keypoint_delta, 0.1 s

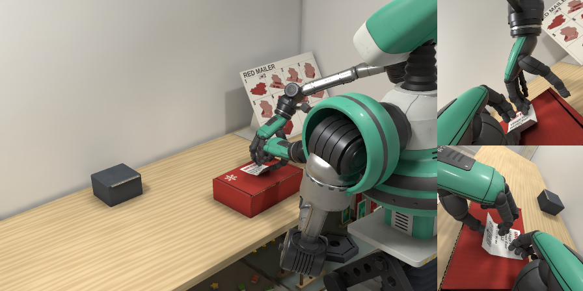R 148 732 1468, 8 99 -11, -94 4 -35, 80, tips 15 -1 124, 21 94 126, 4 94 125, -12 94 122, -27 94 107. L 131 712 1395, -35 85 39, 58 53 -63, 19, tips 14 -30 123, 21 -64 125, 6 -63 124, -10 -41 60, -22 -40 54. Base. Camera 1644, -1 42 91, 100 3 0

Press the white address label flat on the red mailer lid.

R500503500498499499507501502t500500500i500500500m500500501r500500500l500502500 L487492515533516464515520483t501508501i503499501m500498501r500500502l501502503 B500500500
